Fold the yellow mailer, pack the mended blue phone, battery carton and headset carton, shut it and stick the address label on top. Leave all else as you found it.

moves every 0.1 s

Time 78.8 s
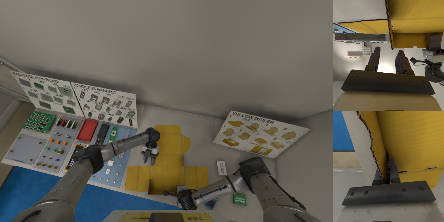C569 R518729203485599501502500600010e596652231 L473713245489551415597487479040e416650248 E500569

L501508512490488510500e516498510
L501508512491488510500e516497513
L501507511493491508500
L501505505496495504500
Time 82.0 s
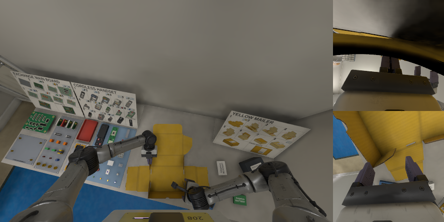C569 R528710210485599504525500597073e611643232 L473721244499569428600500499002e410649246 E500569

R503497502500520500500 L500498491522500500500
R503498502500520499500 L500499491521500500500
R502498502500520499500 L500499491521500500500
R501498502500520500500 L500500491521500500500
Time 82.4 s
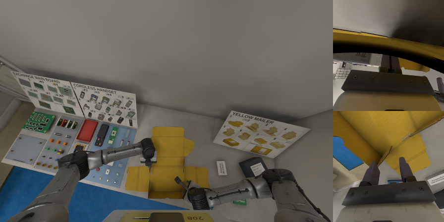C569 R529709211487599507552500585051e613644225 L473720241499587451600500500002e402647242 E500569

R502498502500520500500e502501488 L500501491521500500500
R502498501500520500500 L500502491521501500500
R502499502500519500500 L500502491520501500500
R501499500500519500500 L499503490520500500500e493502485
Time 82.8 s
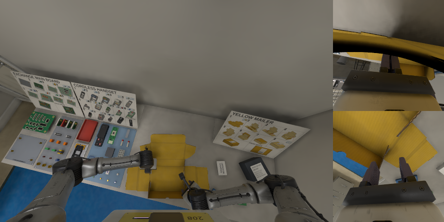C569 R530708212490599510574501568051e613645220 L473720237500598478600500499002e397647236 E500569

R501500501500520500500 L500504490520500500500e495503484
R500500501500520500500 L500505491521500500500e497505482
R501500501500520499500 L500506491521500500500
R500500500500520500500 L499506491520500500500
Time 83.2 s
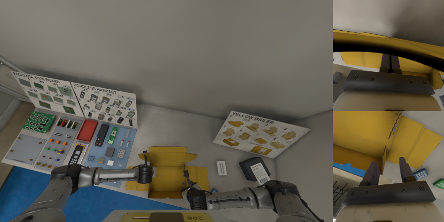C569 R530708212493599513590500544051e613646214 L473721234500600508600500500002e396649228 E500569

R500501500500520500500e496503489 L499507491519500500500
R499503501500520500500 L499508492520500500500
R498503501500519500500 L500508493519500500500
R498503500500518500500 L500505495512500500500
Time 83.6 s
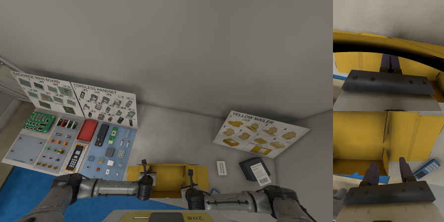C569 R530709213497599514599501517051e611647209 L473723231501594535600500500002e397651219 E500569

R498503500500517499500
R499502501500512499500
R499501501500506500500
hold
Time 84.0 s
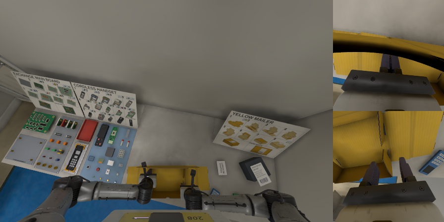C569 R529710213500599514600500499051e610649205 L473723230501592538600500499002e397652218 E500569

hold
hold
R501517501500499500495
R502534501e495504503
